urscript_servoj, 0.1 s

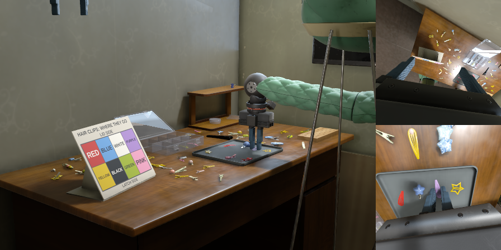R joints -16 17 14 110 20 -97 87, 467 -486 16, 0 0 -100, -100 7 0, 14. L joints 87 23 -87 87 -93 91 -117, 849 -6 470, 0 0 -100, 0 -100 0, 110. Torso joints 904. Base. Camera -112 1153 450, 45 -87 -20, -89 -46 0
servoj([-0.2732, 0.3003, 0.2478, 1.9128, 0.3542, -1.6927, 1.5226]) # right
rq_move(223) # right
servoj([1.5120, 0.4088, -1.5212, 1.5118, -1.6316, 1.5920, -2.0403]) # left
rq_move(0) # left
set_torso([0.904])
set_base([0.000, 0.000, 0.0000])

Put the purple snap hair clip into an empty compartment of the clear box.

servoj([-0.2746, 0.3016, 0.2527, 1.9314, 0.3582, -1.7105, 1.5253]) # right
rq_move(229) # right
set_base([0.000, 0.000, 0.0004])
